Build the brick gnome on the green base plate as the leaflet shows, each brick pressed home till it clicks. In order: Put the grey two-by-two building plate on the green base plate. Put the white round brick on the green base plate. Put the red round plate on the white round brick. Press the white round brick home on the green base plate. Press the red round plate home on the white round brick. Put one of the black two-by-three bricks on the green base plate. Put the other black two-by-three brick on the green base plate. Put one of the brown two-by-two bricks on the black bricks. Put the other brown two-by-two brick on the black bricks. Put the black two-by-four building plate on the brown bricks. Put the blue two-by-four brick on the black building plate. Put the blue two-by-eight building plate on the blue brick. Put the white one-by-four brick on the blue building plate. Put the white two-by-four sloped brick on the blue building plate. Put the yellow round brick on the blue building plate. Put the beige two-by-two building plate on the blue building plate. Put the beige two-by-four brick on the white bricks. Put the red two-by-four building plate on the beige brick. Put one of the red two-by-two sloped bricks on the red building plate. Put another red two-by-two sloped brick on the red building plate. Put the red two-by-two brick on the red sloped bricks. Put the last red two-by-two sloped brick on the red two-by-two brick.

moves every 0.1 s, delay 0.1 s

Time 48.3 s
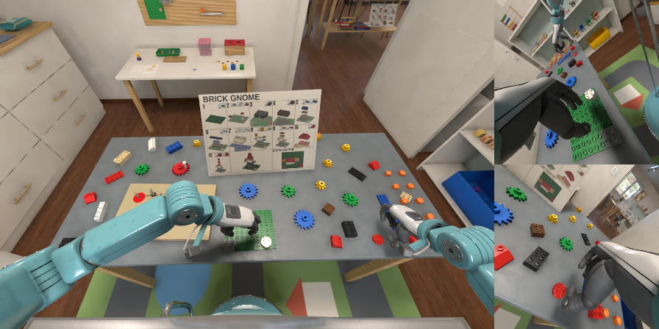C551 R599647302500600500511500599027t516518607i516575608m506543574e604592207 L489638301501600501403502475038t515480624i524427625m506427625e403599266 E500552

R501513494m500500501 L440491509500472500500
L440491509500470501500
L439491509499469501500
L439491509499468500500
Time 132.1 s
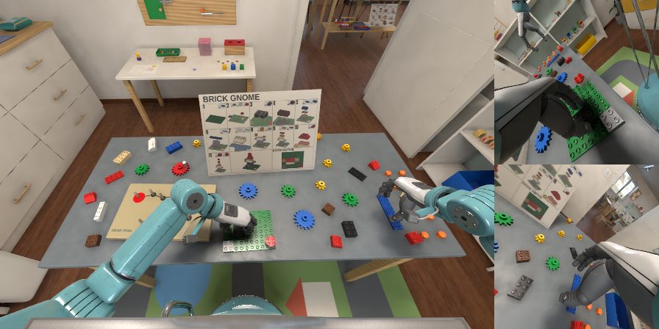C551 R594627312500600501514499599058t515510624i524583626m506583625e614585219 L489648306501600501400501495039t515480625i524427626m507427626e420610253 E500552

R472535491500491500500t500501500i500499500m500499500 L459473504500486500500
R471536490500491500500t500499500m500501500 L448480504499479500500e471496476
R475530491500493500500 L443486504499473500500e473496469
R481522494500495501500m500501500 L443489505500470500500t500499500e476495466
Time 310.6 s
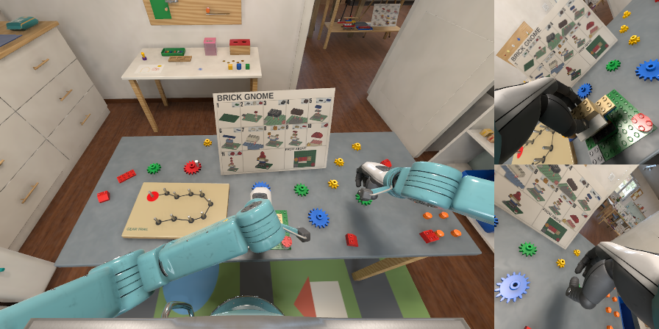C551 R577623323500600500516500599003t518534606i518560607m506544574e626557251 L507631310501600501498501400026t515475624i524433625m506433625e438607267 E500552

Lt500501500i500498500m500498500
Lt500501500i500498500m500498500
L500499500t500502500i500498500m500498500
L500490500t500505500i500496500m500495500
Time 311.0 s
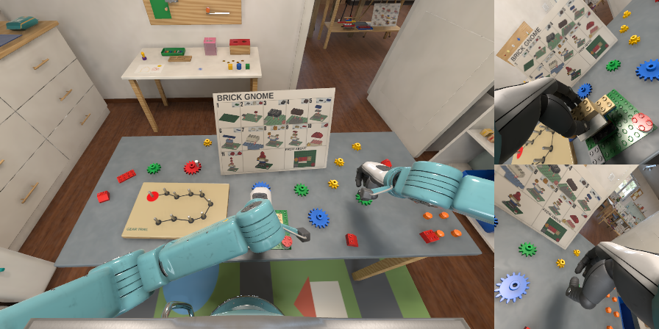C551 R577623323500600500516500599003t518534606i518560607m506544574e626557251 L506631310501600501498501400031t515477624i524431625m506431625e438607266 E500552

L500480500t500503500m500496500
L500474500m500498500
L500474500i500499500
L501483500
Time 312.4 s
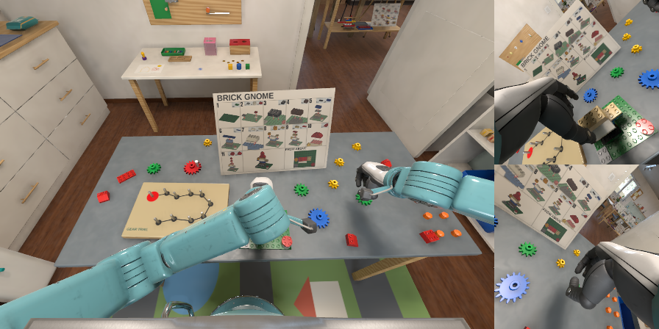C551 R577623323500600500516500599003t518534606i518560607m506544574e626557251 L506620310501600501498501400058t515502625i520402626m505454593e442605270 E500552

Lm501500492
Lm500500497
L499500501t500498501i499502501
L490502504500499500500t500492501i499508500
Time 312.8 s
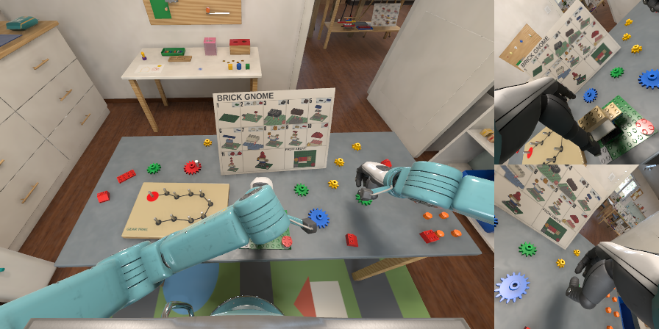C551 R577623323500600500516500599003t518534606i518560607m506544574e626557251 L506620310501600501498501400070t515512623i515399625m506456574e442605270 E500552

L478504509500498500500t500489501i500511500
L463507515500496500500t500487501i500510496e467501499
L452509519500495500500i500510488e459499498
L445510522500493500500i501511483e456498494
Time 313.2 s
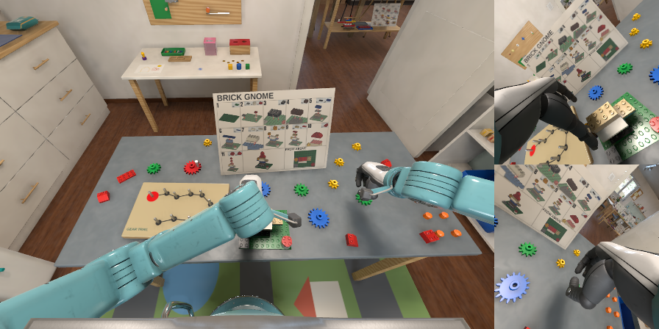C551 R577623323500600500516500599003t518534606i518560607m506544574e626557251 L498621314501600501501501400053t515501626i515411625m506456574e434605270 E500552

L442510523500492500500t500499497i501510487e457497492
L441510524500491500500t501495493i501503494e459495491
L441510524500490501500t500490485i500502498e462493490
L441510524500489501500t500489484e465491490
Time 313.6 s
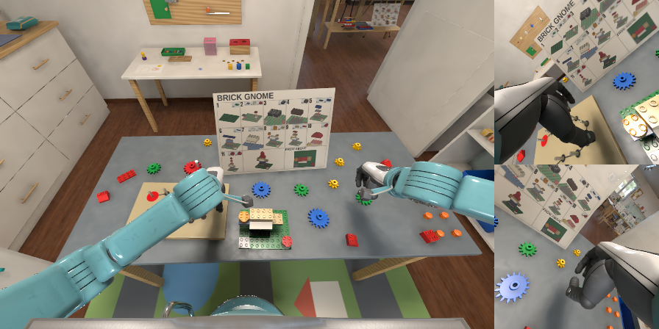C551 R577623323500600500516500599003t518534606i518560607m506544574e626557251 L474625324501600501512500401039t516494623i516424608m506456574e416604267 E500552

L441511524500489501500t500492491e468490491
L441511524500489500500t500498504i501506499m500500499e471490491
L441510524500488500500t500503502i500501500m501500500e474489493
L441510523500488501500t500499496i500499500m500500501
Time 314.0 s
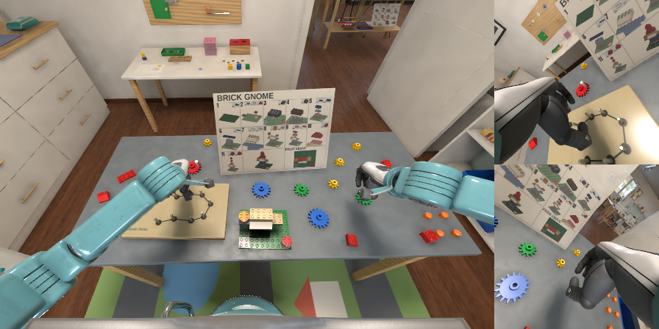C551 R577623323500600500516500599003t518534606i518560607m506544574e626557251 L449630334501600500528500404027t516483611i516426607m506456574e402600263 E500552

L441510523500489501500t500499494m500500501
L441511524500489500500t500498496
L441510524500489500500t500501501i500501500
L441510524501490501500t500499499i500500501
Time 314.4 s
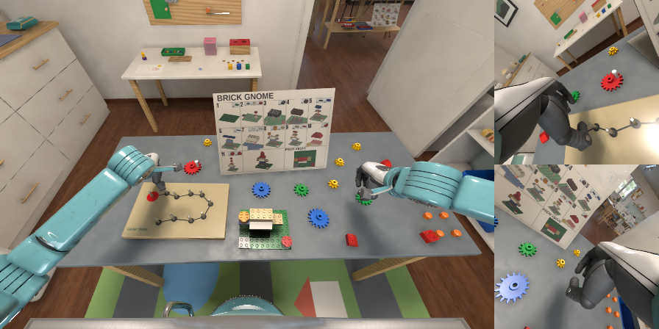C551 R577623323500600500516500599003t518534606i518560607m506544574e626557251 L424634345500600500544499410027t516483607i516425607m506456575e394596262 E500552

L441510524501491501500
L441510524500491501500i500499500e493488510
L442511524500492500500e495488514
L447516522500493500500e500491515
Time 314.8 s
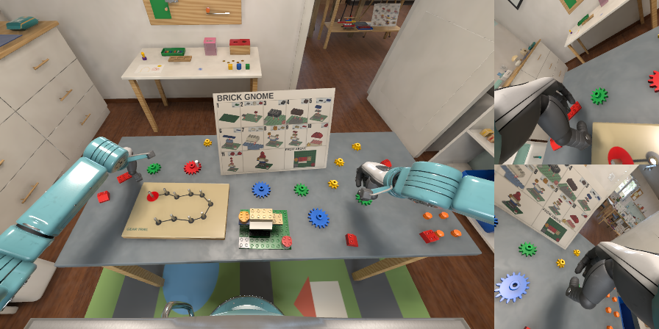C551 R577623323500600500516500599003t518534606i518560607m506544574e626557251 L399639355500600499556499417026t516482606i516425608m506456575e391591265 E500552

L455522518501495501500e506494516
L473525511501497501500e509499512
L489524505
L499516501
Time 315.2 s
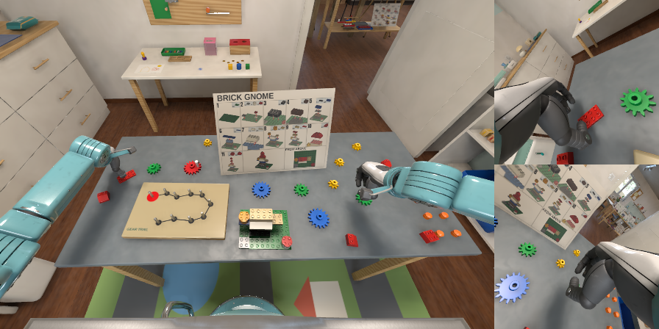C551 R577623323500600500516500599003t518534606i518560607m506544574e626557251 L380647363500600499562499422027t516482606i516424607m506456575e392588271 E500552

hold
L501501500
hold
L501502500
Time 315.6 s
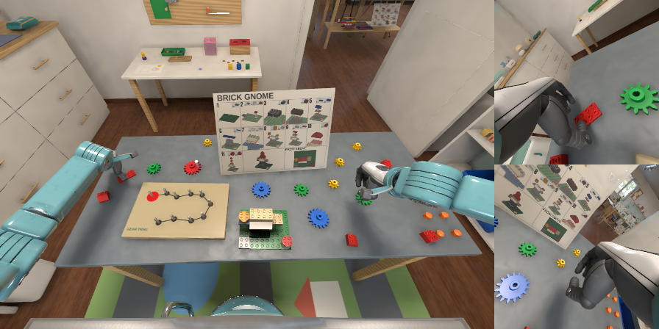C551 R577623323500600500516500599003t518534606i518560607m506544574e626557251 L380651363500600500562500422027t516482606i516424607m506456575e394589272 E500552

L500510500
L499519500
L500521501
L500519500
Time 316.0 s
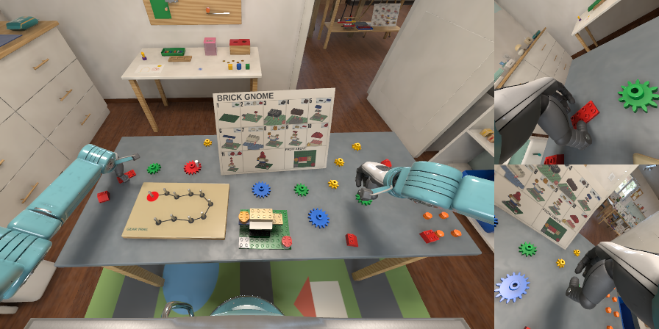C551 R577623323500600500516500599003t518534606i518560607m506544574e626557251 L380655363500600500562500422027t516482606i516424607m506456575e395590272 E500552

L500512500
hold
Lt501500500
Lt501498500i500502501
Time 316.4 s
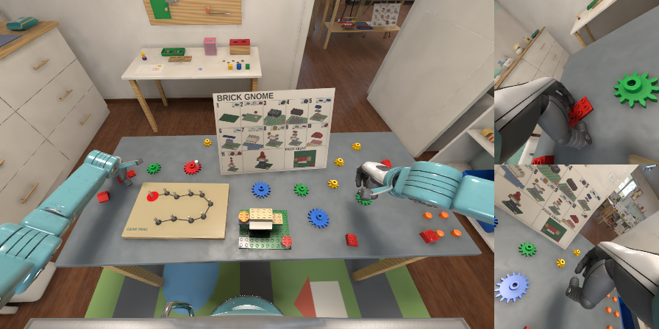C551 R577623323500600500516500599003t518534606i518560607m506544574e626557251 L380660363500600500562500422026t516482606i516425607m506456575e398591274 E500552

Lt501496500i501504501
Lt500496500
Lt500497500i500505500
Lt500498500i500505500
hold
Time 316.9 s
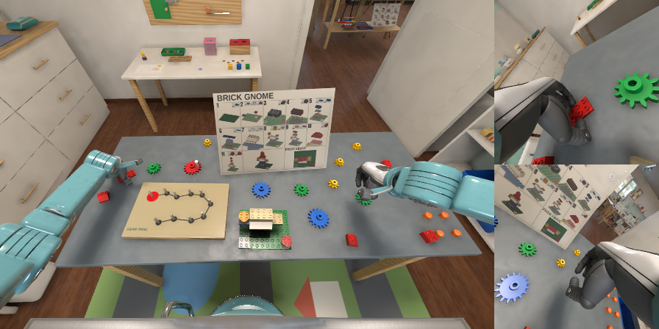C551 R577623323500600500516500599003t518534606i518560607m506544574e626557251 L380660363500600500562500422020t517478606i517429607m506456575e398591274 E500552

Lt500497500i500504501
Lt500497500i500504501
Lt500501500i500500501
Lt500499499i500502499m500500498
Lt501496499i501504498m500500497
Lm500500497
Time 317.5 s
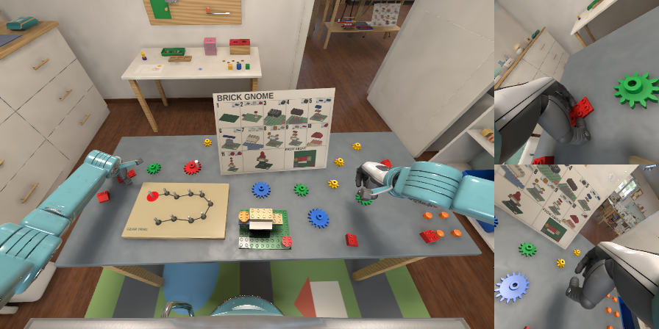C551 R577623323500600500516500599003t518534606i518560607m506544574e626557251 L380660363500600500562500422017t517476606i517433607m506456573e398591274 E500552

Lt501495499i501506499m500500497
Lm500500497
Lm500500497
Li501506498m500500497
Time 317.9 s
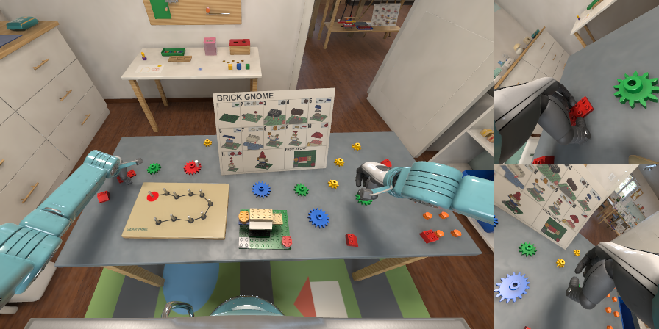C551 R577623323500600500516500599003t518534606i518560607m506544574e626557251 L380660363500600500562500422016t517475607i518433608m506456570e398591274 E500552

hold
L500500499m500500497
L501493499
L500482500m500500497
L500468500500501500500
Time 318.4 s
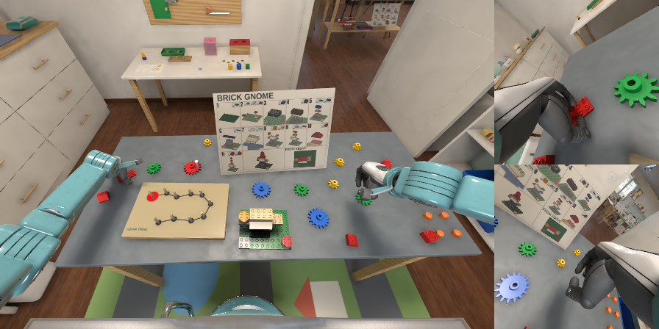C551 R577623323500600500516500599003t518534606i518560607m506544574e626557251 L380659363500600500562500422015t518475607i518433608m506456566e397591273 E500552

L500459500500502500500
L500452500500503500500t499495498m500499498
L501448500500504500500
L507448497499505500500e481484496
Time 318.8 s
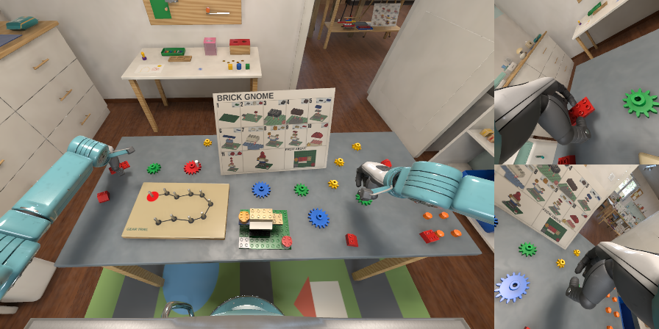C551 R577623323500600500516500599003t518534606i518560607m506544574e626557251 L380643363499600500560501420016t518475607i518433608m506456563e391588270 E500552

L515451494499506499500
L528461489500506499500
L539473484500506500500
L547486481499507500500
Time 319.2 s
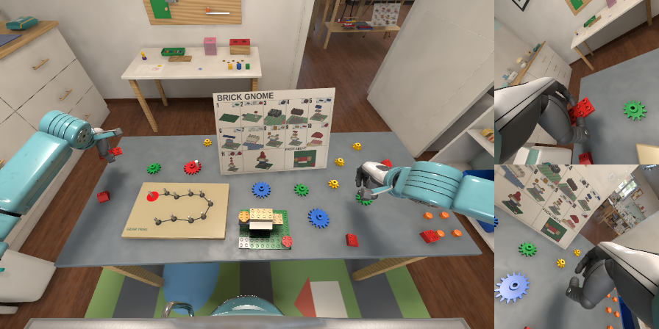C551 R577623323500600500516500599003t518534606i518560607m506544574e626557251 L386622360500600501554501416016t517475607i518433608m506455562e384583268 E500552

L550495480499508500500
L551500480499508499500
L551501480499508499500
L551501480500508499500
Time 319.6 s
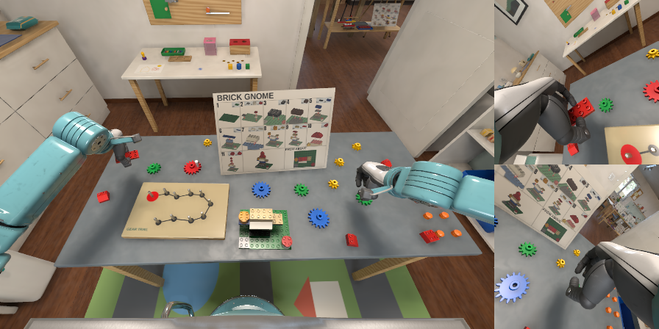C551 R577623323500600500516500599003t518534606i518560607m506544574e626557251 L406619352499600500544501410016t517475607i518433608m506455562e385586265 E500552

L551501480500508500500e511509501
L551500480499508500500
L550500480499509500500
L550501480500509500500
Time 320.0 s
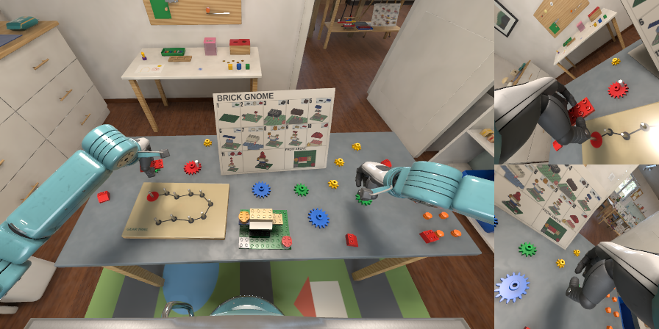C551 R577623323500600500516500599003t518534606i518560607m506544574e626557251 L428619343499600500534501406016t517475607i518433608m506455562e390590266 E500552

L550500479500509499500
L551500479499508499500
L551500480499508500500
L550500481500508500500e527509511
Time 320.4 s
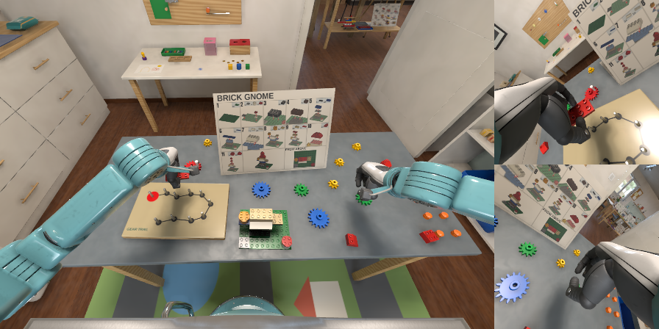C551 R577623323500600500516500599003t518534606i518560607m506544574e626557251 L449619334500600500521500402016t517475607i518433608m506455562e399596268 E500552

L550500480500508500500
L550500480500507500500
L550500479499507500500
L550500479499507499500
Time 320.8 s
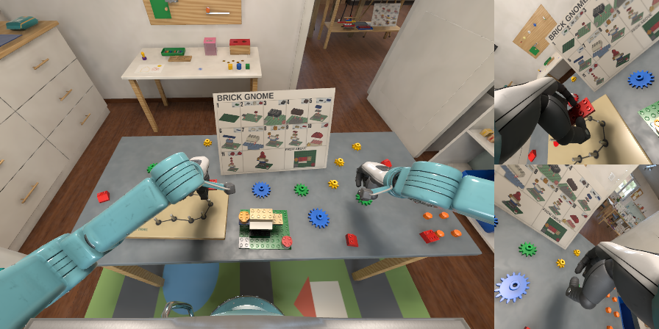C551 R577623323500600500516500599003t518534606i518560607m506544574e626557251 L470619325499600500510501401016t517475607i518433608m506455562e412600271 E500552

L550500480500506499500
L550501480500506500500e538503506
L550503480500505500500e537501505
L544509483500504500500
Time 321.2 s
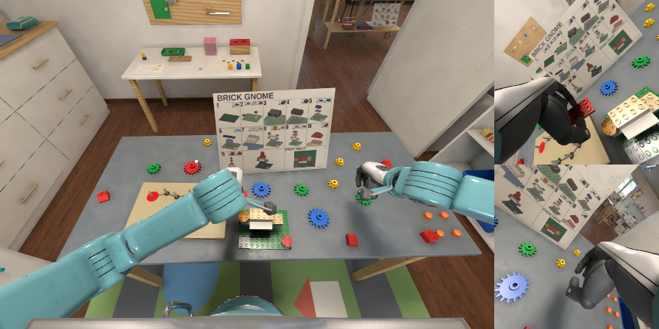C551 R577623323500600500516500599003t518534606i518560607m506544574e626557251 L491619316500600500501500400016t517475607i518433608m506455562e428603274 E500552

L535515486500503499500
L520519491
L507519496
L501512500
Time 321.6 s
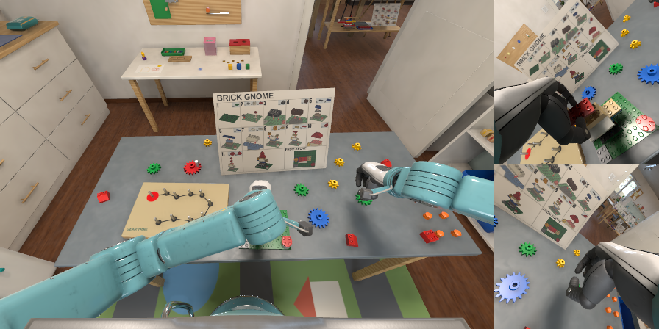C551 R577623323500600500516500599003t518534606i518560607m506544574e626557251 L506625310500600500497500400016t517475607i518433608m506455562e438604272 E500552

L500505500
hold
hold
L500501500
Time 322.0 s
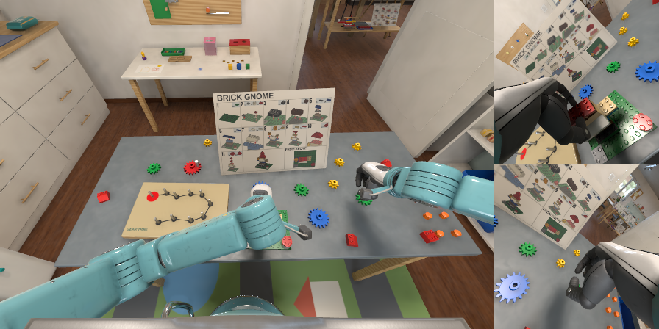C551 R577623323500600500516500599003t518534606i518560607m506544574e626557251 L506628310500600500497500400016t517475607i518433608m506455562e438605271 E500552

L500502501500499501500
L500502501
hold
hold
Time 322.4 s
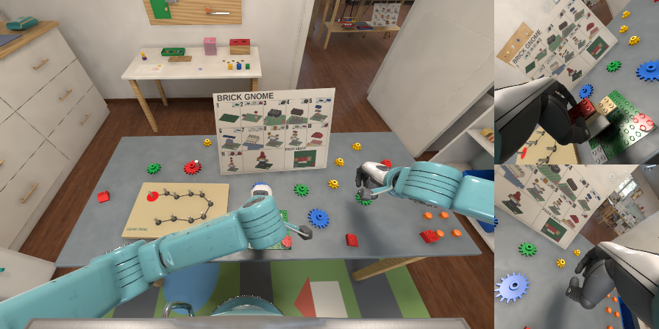C551 R577623323500600500516500599003t518534606i518560607m506544574e626557251 L506628310499600500498500400016t517475607i518433608m506455562e438605271 E500552

hold
L500501500
L500503500
L500504500
L500504500
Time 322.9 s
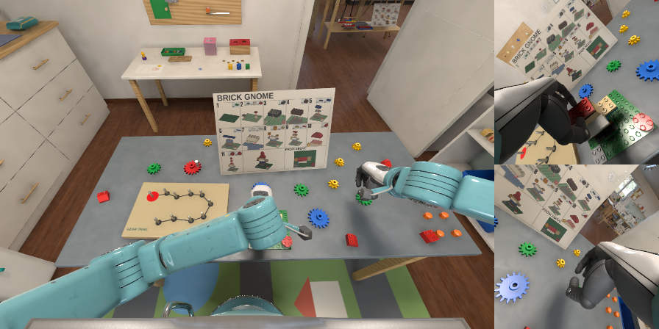C551 R577623323500600500516500599003t518534606i518560607m506544574e626557251 L506629310499600500498500400016t517475607i518433608m506455562e438605270 E500552

L500503500
L499503500
L499503501
L499503502
hold
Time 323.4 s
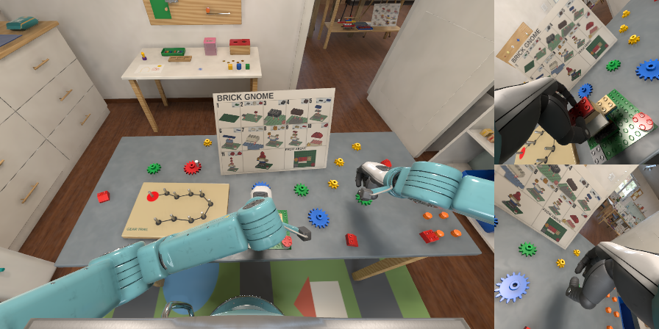C551 R577623323500600500516500599003t518534606i518560607m506544574e626557251 L506630310500600500498500400016t517475607i518433608m506455562e438605270 E500552

L499503501
L499503500
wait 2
L500500500500500500500t500498499i500503499
L501499500t500501500i500501500
Li500499500
Lt500502500i500498500
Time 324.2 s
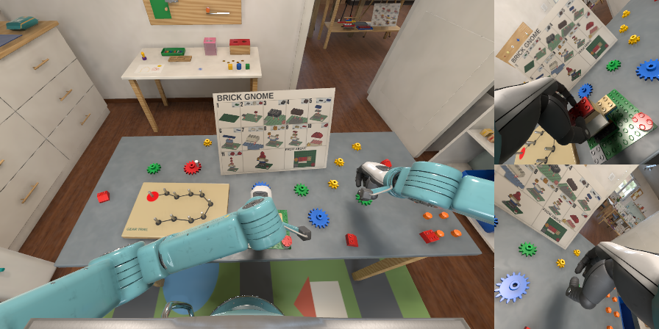C551 R577623323500600500516500599003t518534606i518560607m506544574e626557251 L506630310500600500498500400016t517475607i517433608m506455562e438605270 E500552

Lt500503500i500497500
L500499500t500503500i500497500
L500494500t499504500i499495500m500501505
L500490500t500497500i500504500m500501512
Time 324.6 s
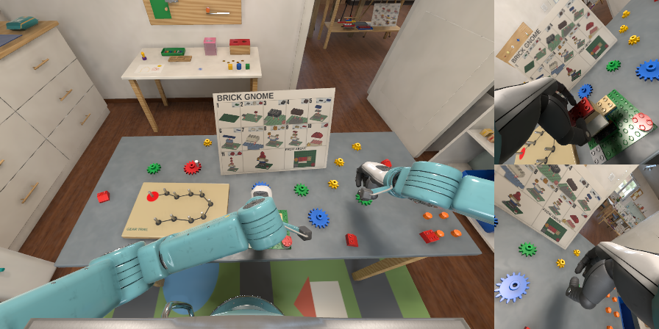C551 R577623323500600500516500599003t518534606i518560607m506544574e626557251 L507629310500600500498500400021t517478606i517430608m506455562e438605270 E500552

L499493500t500495500m500501511
Lt501495500
L499501501t501497500i501505500
L499501501i500505500
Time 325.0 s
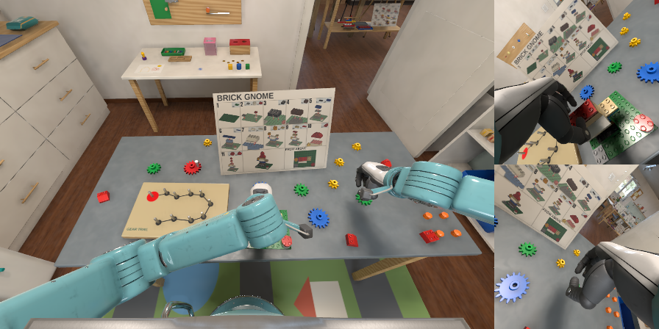C551 R577623323500600500516500599003t518534606i518560607m506544574e626557251 L506627310500600500498500400015t517475607i517433608m506457574e439605271 E500552

L499501500t500498500i500505500
L500501500t500497500i500505500
L500501500t500496500i501505500
Lt500496500i500505500
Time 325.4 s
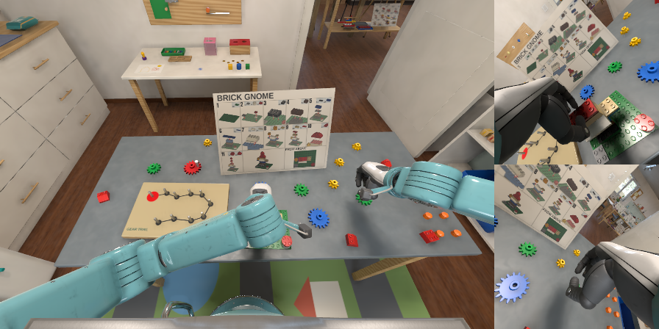C551 R577623323500600500516500599003t518534606i518560607m506544574e626557251 L506627310500600500498500400009t517472607i518439608m506457574e438605271 E500552

Lt500496500
Lt500496500
Lt500496500
Lt500496499i500500499
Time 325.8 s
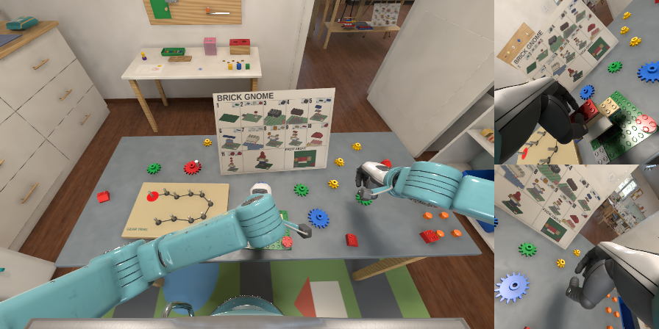C551 R577623323500600500516500599003t518534606i518560607m506544574e626557251 L506627310500600500498500400002t517467607i518443608m506457574e438605271 E500552

Lt500501499i500501499
L500501499t501499498i501503498m500500499
Li501504499m500500497
Lt500499501i500499501m500500501
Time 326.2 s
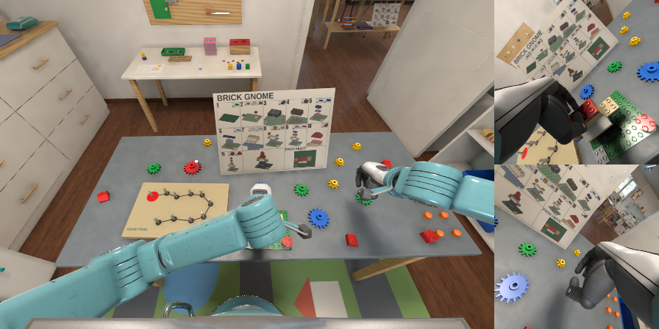C551 R577623323500600500516500599003t518534606i518560607m506544574e626557251 L506628310500600500498500400000t518465605i519445607m506457574e438605271 E500552

Lt500500501i500499501m500500501
Lt499499501i499498501m500500502
L500501500t500498500
L500504500i499498500
L499507500t500499500
L499509499i499498501
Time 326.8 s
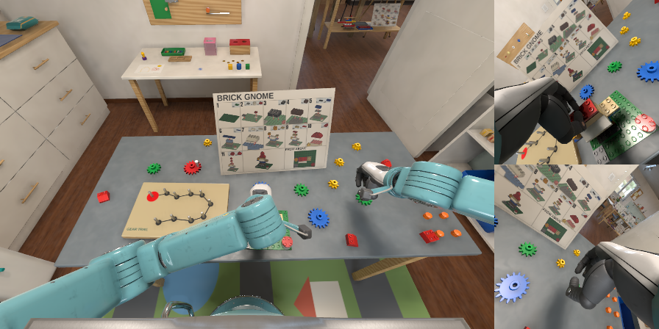C551 R577623323500600500516500599003t518534606i518560607m506544574e626557251 L506628310500600500498500400000t518463606i519444607m506457574e438605270 E500552

L499511499t500501501
L499513499t500499500i500501501m500500498
L498514498t500498500i500502500m500500497
L498514498m500500497
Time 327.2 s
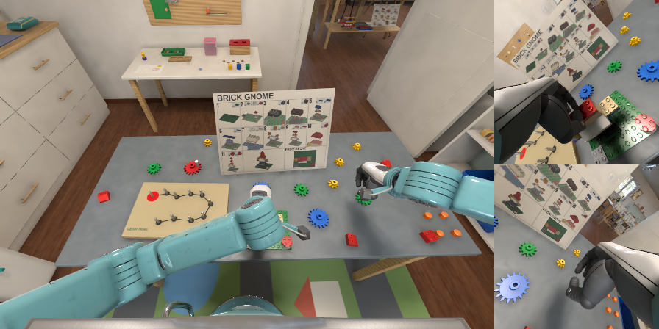C551 R577623323500600500516500599003t518534606i518560607m506544574e626557251 L506629310500600501498501400000t518462605i519444606m506457574e438605270 E500552

L499515498m500500497
L499515498m500500497
L499515497
Lm500500497
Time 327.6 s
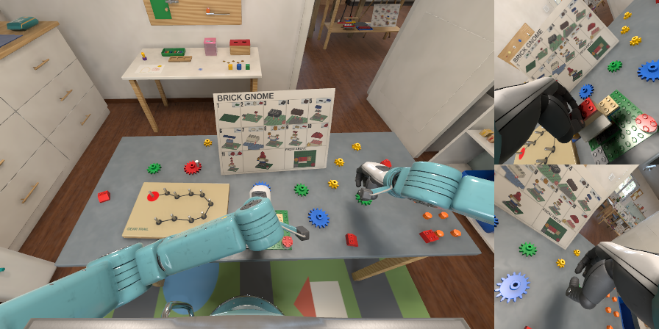C551 R577623323500600500516500599003t518534606i518560607m506544574e627557252 L506630311501600502498502400000t518459602i520446603m507457570e437606270 E500552

Lm500500497
Lt500502503m500500497
Lm500499497
L500499501499500500500m500500499
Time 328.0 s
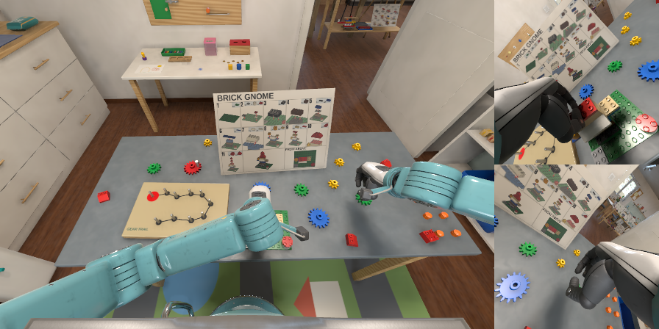C551 R577623323500600500516500599003t518534606i518560607m506544574e627557252 L506630311501600502498502400000t518459602i520446603m507456566e437606269 E500552

L501497500t500504503i499497504m500500502
L501492500t500506503i499495503m500500505
L500484499t500506502i499495502m500500504
L500476500501500500500
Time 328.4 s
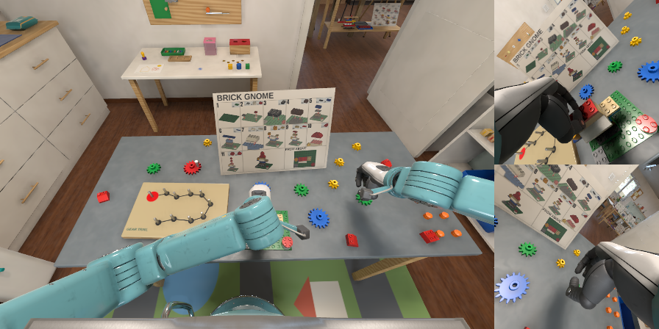C551 R577623323500600500516500599003t518534606i518560607m506544574e626557251 L506628310501600501498501400000t518462605i519443607m507456567e437605269 E500552

L500473501m500500502
L500478500m500500502
L500489500m500500502
L500497500m499500502
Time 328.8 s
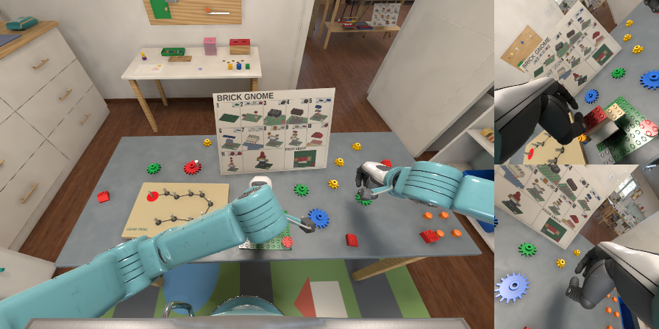C551 R577623323500600500516500599003t518534606i518560607m506544574e626557251 L506618310501600502498502400002t518466606i518441608m507456571e440603272 E500552

Lm499500502
Lm500500502
Lt500500501i500498502m500500502
Lt500506507i498490511m500499512
Lt500524517i499474517m498490532
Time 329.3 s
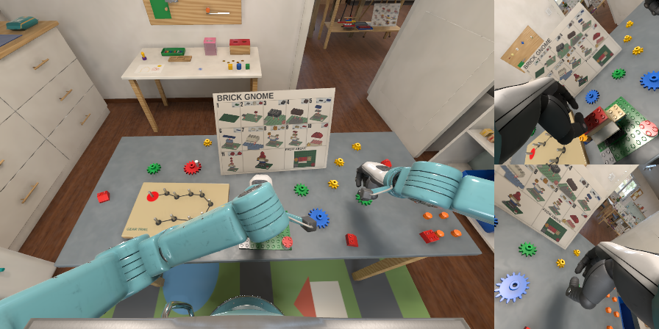C551 R577623323500600500516500599003t518534606i518560607m506544574e626557251 L506617310501600502498502400004t518467607i518439610m506457574e441603273 E500552

Lt499538516i502463513m498463547
Lt498536508i506468504m500441537
Li506482499m501456517
Lt498510498i505492499m502474502
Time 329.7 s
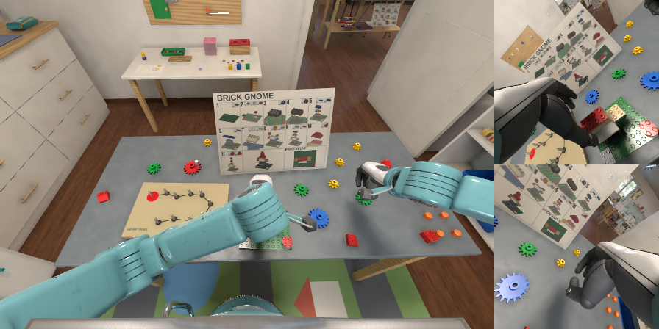C551 R577623323500600500516500599003t518534606i518560607m506544574e626557251 L506617310501600502498502400086t516506625i521399625m505411626e441603273 E500552

Lt499504499m501488500
Lm501493500
B501500500
B508500500
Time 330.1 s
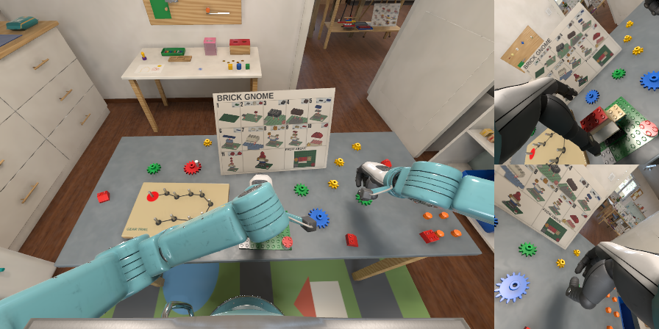C551 R577623323500600500516500599003t518534606i518560607m506544574e626557251 L506617310501600502498502400096t515512623i524396625m506394626e441603273 E500552

B523500500
B538501499
B547501499
B547501499
